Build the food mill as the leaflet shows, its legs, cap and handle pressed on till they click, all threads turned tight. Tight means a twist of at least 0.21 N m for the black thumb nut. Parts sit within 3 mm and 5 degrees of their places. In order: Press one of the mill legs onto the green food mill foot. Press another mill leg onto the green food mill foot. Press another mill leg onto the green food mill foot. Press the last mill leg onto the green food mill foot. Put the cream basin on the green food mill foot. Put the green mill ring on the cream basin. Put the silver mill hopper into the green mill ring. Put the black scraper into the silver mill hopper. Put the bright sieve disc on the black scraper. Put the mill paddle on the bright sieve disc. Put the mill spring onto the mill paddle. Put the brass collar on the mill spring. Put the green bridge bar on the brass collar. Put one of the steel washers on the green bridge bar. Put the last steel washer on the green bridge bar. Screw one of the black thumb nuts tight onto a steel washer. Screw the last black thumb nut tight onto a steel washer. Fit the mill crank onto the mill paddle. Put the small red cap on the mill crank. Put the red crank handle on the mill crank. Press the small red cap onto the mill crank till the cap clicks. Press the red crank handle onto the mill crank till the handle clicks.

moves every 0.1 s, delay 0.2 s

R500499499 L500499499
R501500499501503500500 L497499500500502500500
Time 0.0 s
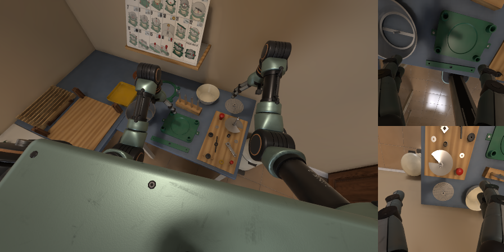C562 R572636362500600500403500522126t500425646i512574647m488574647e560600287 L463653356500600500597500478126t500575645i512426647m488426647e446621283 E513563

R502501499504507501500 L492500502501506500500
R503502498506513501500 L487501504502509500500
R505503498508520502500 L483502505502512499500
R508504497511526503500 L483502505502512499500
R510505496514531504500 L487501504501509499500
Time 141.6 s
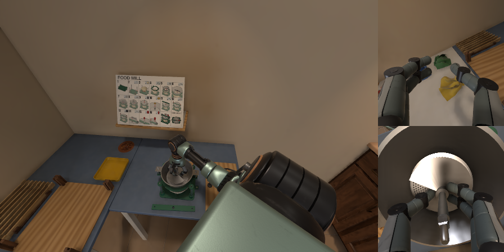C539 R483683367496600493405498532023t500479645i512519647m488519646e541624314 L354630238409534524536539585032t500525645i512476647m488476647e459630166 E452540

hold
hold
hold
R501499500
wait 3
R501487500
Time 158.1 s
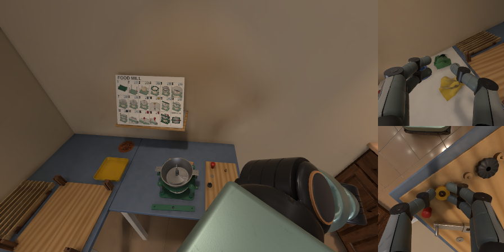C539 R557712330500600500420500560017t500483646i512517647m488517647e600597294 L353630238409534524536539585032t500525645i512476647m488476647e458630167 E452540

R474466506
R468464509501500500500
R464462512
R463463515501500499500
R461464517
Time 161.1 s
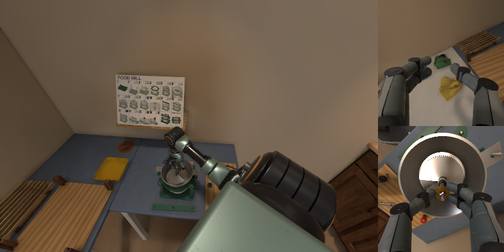C539 R483668367500600499420500560017t500483646i512517647m488518647e542623315 L354630238409534524536539585032t500525645i512476647m488476647e459630166 E452540

hold
hold
R501505499
R501510499
R501512499
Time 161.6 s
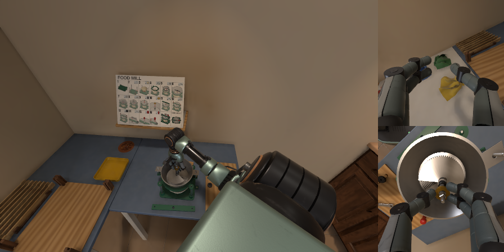C539 R483670367500600499420500560017t500483646i512517647m488518647e542624314 L354630238409534524536539585032t500525645i512476647m488476647e459630166 E452540

R501512499
R501509499
R501505499t500505498m500496498
Rt500501500i500498500m500498500
Rt500499500i500501500m500501500
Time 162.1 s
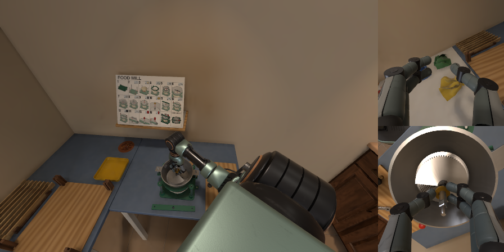C539 R484675367500600499420500560017t500483646i512517647m488518647e542624313 L354630238409534524536539585032t500525645i512476647m488476647e459630166 E452540

Rt500498500i500502500m500502500
Rt500497500i500504500m500503500
Rt500496500i500505500m500504500
Rt500494499i500507499m500507499
Ri500504499m500504499
hold
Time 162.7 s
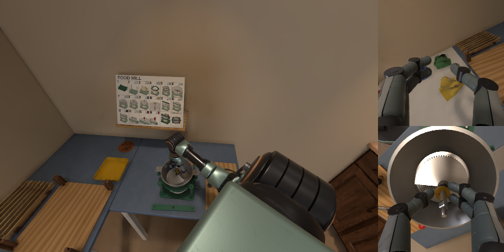C539 R484675367500600499420500560027t500478646i512522647m488522647e542625313 L354630238409534524536539585032t500525645i512476647m488476647e459630166 E452540

R500497499
R500486499m500499500
R500475500
R501468500
R501467498499501500500m500501500
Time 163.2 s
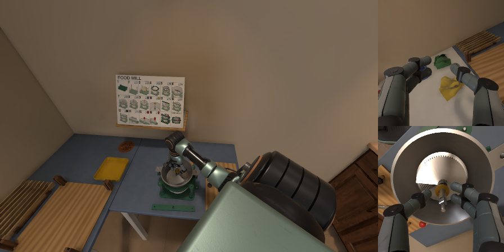C539 R483670367499600500420500560033t500475645i512524647m488524646e542624314 L354630238409534524536539585032t500525645i512476647m488476647e459630166 E452540

R499470492497505501500t500503500i500497500m500498500
R496477485494511503500t500501500i500499500m500499500
R497489473491518506500t500502500i500498500m500498500
R499500462488525508500t500499500i500501500m500500501
R501512454488531511500i500501500
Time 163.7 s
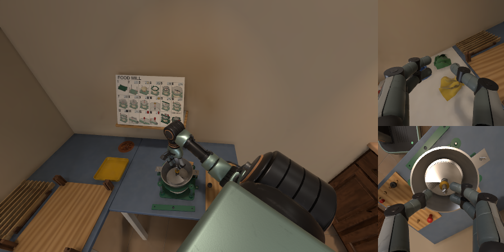C539 R482657360494600492431501572030t500476645i512523647m488523646e546621318 L354630237409534524536539585032t500525645i512476647m488476647e459630166 E452540

R503520451489534513500i500501500
R503528451490536514500
R502535454492538515500i500499500m500500499
R501541461495539515500
R501546468498539514500
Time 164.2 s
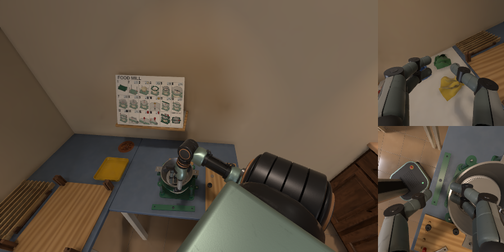C539 R482669335463592487486508599031t500475645i512524647m488523647e571620302 L353630237409534524536539585032t500525645i512476647m488476647e458630166 E452540

R499550477500539513500
R498552486503538511500
R498547495504532508500
R497541501504525505500
R497531503503518503500
